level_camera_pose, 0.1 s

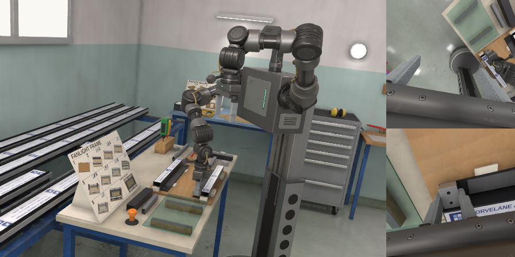R 101 733 1637, 1 100 0, 26 0 97, 29. L 146 283 1327, 0 100 0, -36 0 93, 110. Base. Camera 1593, 3 25 97, 99 -11 0
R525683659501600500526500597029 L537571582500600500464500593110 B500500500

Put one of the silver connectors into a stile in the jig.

R525684659500600500526500597000
